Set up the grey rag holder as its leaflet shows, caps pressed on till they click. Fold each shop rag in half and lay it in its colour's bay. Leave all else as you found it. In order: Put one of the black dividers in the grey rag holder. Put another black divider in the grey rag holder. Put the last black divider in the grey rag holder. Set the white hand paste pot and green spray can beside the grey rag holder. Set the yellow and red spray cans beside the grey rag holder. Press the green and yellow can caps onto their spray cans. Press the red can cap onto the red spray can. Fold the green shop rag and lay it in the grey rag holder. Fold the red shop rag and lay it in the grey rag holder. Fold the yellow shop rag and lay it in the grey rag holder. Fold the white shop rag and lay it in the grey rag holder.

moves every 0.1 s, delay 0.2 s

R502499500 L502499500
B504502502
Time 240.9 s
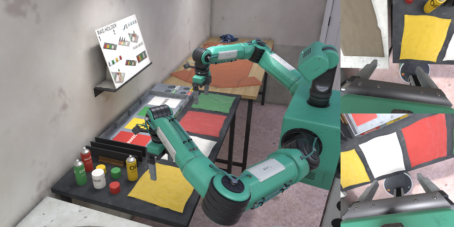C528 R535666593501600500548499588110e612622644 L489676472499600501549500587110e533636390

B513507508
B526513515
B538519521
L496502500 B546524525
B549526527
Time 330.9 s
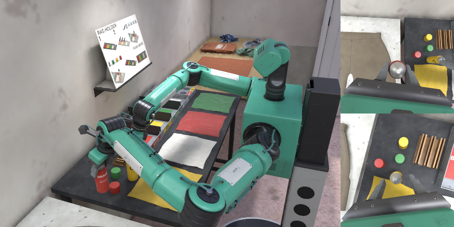C528 R452699527466594498492499600068e523637605 L434670464464591522551499586044e519641389

R499520498
R500515500
R501507500
hold
R501499501
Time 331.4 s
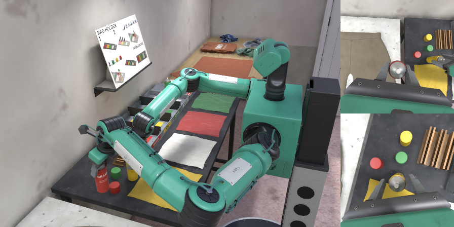C528 R450712526466594498492499600068e522643603 L434670464464591522551499586044e519641389

hold
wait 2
R502498501
R502498502 L502498501
hold
hold
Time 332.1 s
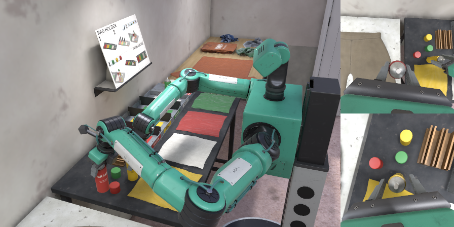C528 R450712526466594498492499600068e522644603 L434670464464591522551499586044e519641389

hold
R501499500500500500496
hold
R502499501500500500496
hold
R501499501500500500496
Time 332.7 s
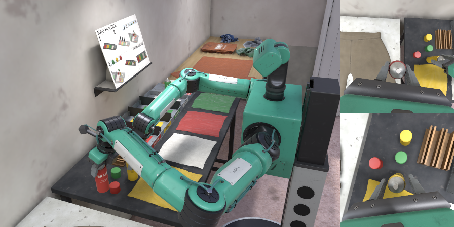C528 R450712526466594498492499600064e522644603 L434670465464591522551499586044e519641389

R501499500
R502499500500500500496
hold
R501498501500500500496
hold
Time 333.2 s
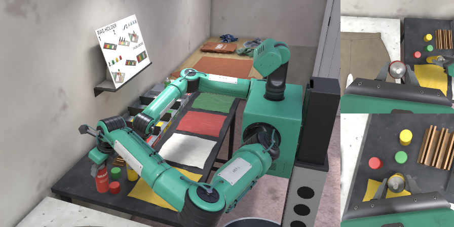C528 R450712526466594498492499600052e522644603 L434670465464591522551499586044e519641389

R501499500500501501496
hold
R502499501500500500496
hold
hold
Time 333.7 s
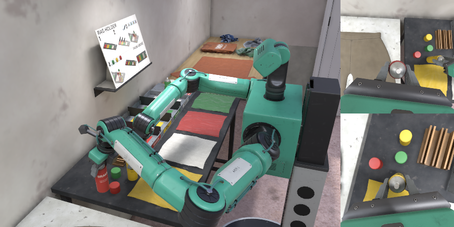C528 R450712526465594498492499600045e522644603 L434670464464591522551499586044e519641389

hold
R501493501e500496497
R502485501500500500506e501491498
R502474500
R502466500 L502498501
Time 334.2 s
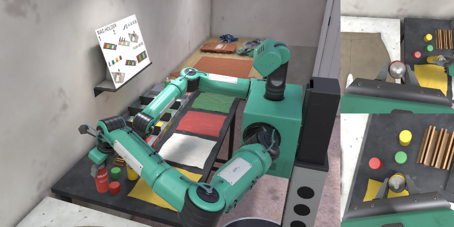C528 R450711526466594498492499600044e522643603 L434670465464591522551499586044e519641389

R501462500
R502463503
R505464511500501500500
R508467521500502500500
R513478534500504500500
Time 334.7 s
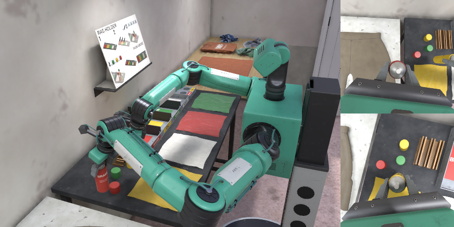C528 R450693527466594498492499600044e523634604 L434670465464591522551499586044e518641389

R516490545500505500500
R518497550500505500500
R518498551500505500500
R518498550500505500500
R519498550500506500500
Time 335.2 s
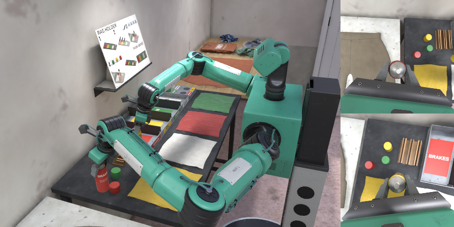C528 R457686548465594500500499600044e530628621 L434670465464591522551499586044e518641389

R519498550500506500500e524497536
R518499550500506500500e526496534
R518499550500505500500e526500532
R518498551500505500500
R518498551500506500500
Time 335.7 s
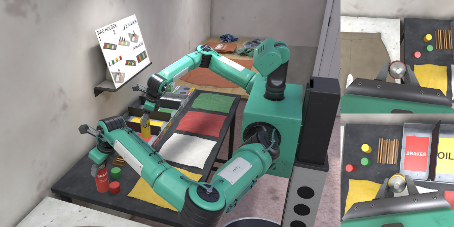C528 R465686576465594504511500599044e542626643 L434670465464591522551499586044e519641389

R518498550501506500500
R518498550501505499500
R519498550500505499500
R519499550500506500500e532505524
R518499551500506500500e532503521
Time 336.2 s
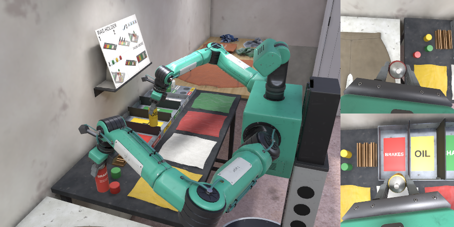C528 R473685603467594508520499598044e558628660 L434670465464591522551499586044e519641389

R518498551500505500500e532504519
R518498549500505500500
R517499545500505500500
R515499540500505500500
R511499529
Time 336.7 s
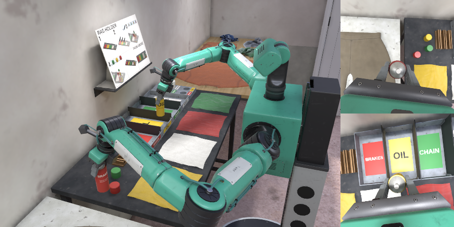C528 R481685630468594511530500595044e576631673 L434670465464591522551499586044e519641389

R507498518501502500500
R504498508
hold
hold
hold
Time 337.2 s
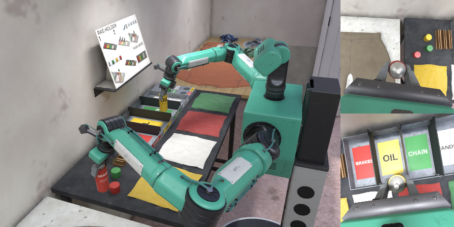C528 R484685642468594513534499594044e585634677 L434670465464591522551499586044e519641389

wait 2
B500496500
B500489500
B500480500
B500472500
B500463500
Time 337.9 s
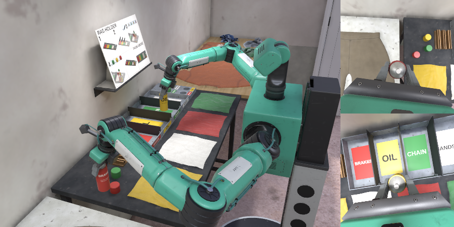C528 R485685644468594513534499594044e585634679 L435670467464591522551499586044e519641391

B500456500
B500450500
B500445500
B500440500
B500435499
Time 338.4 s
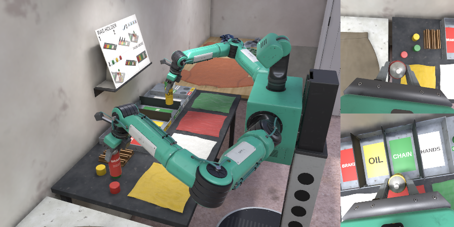C528 R493685665468594513534499594044e593634699 L443670489464591522551499586044e526641410

B500432499
B500431499
B500429500
B500429500
B500430500
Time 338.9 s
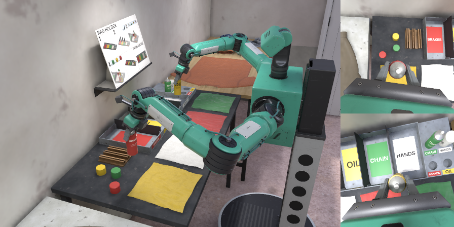C528 R506685700468594513535499594044e606634732 L456670523464591522551499586044e539641443

B500432499
B500434499
B500438500
B500443500
B500449500
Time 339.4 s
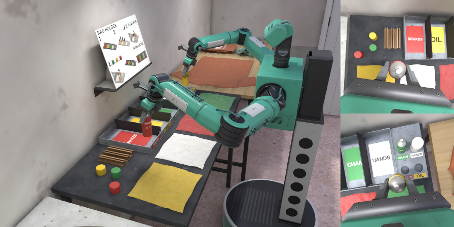C528 R520685734468594513535499594044e619634766 L469670558464591522551499586044e552641478

B500456500
B500463500
B500470499
B500478500
B500486500
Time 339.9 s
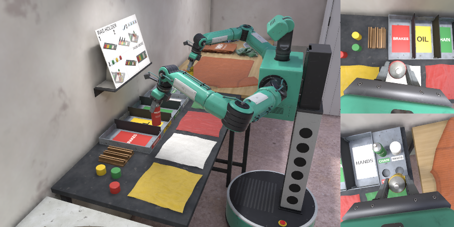C528 R529686757468594513535499594044e629634791 L478670581464591522551500586044e561641503

hold
hold
hold
R498502498 B500499500
R495507499
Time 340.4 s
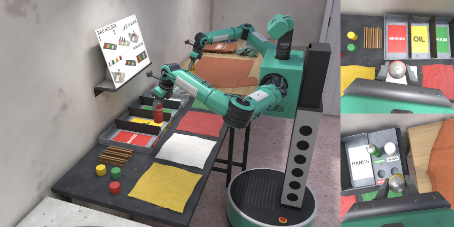C528 R530685762468594513535499594044e631634797 L479670585464591522551499586044e564641509

R489514499
R484519497
R485522495
R489521497500500500500
R495519500
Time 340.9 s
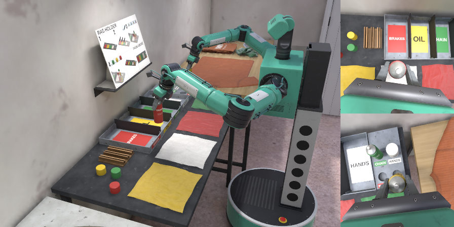C528 R524693760468594513535499594044e626636796 L479670586464591522551499586044e564641509

R499516501
R501513501
R501509500
R501505500
hold
